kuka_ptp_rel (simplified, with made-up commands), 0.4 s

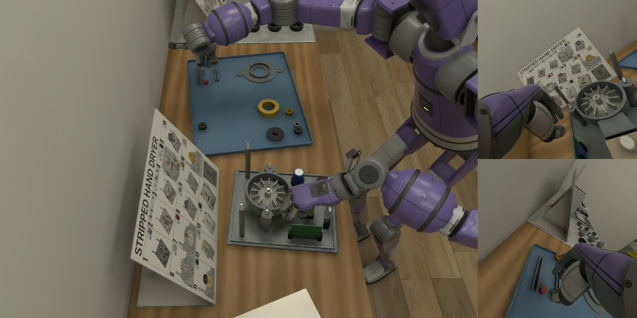R joints 108 57 -87 56 59 -103 124, 500 -561 79, 0 1 -100, -59 -81 0, 27, tips 15 25 124, 23 68 125, 6 68 125, -10 40 66. L joints 93 55 -71 122 37 -59 53, 548 120 133, 24 -9 -97, -91 33 -26, 12, tips 15 -33 124, 23 -60 125, 6 -60 126, -10 -40 66. Torso joints 393. Base. Camera 905 560 1027, -27 -57 -78, -90 44 -1

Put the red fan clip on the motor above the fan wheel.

R: PTP_REL {A1 -0.94, A2 -0.50, A3 0.16, A4 -0.98, A5 -0.10, A6 0.95, A7 0.00}
R: GRIP(27.3)
L: PTP_REL {A1 0.01, A2 -0.07, A3 -0.01, A4 -0.05, A5 -0.01, A6 -0.03, A7 -0.01}
L: GRIP(11.8)
